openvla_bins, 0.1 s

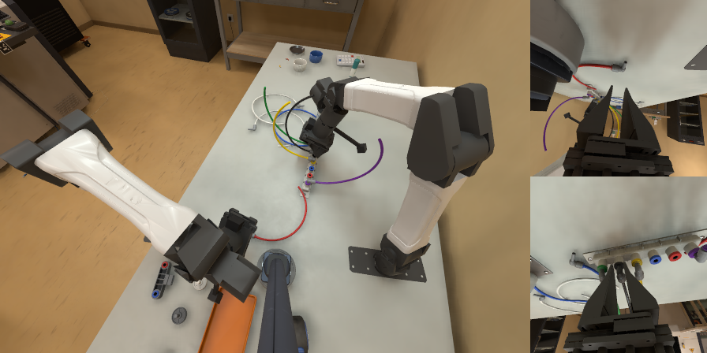R 188 -82 694, -24 44 86, -32 80 -50, 17. L -60 165 528, 31 -10 94, -89 -38 25, 20. Camera 599, -1 -53 -85

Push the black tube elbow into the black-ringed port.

128 128 128 128 128 128 67 128 128 128 128 128 128 68
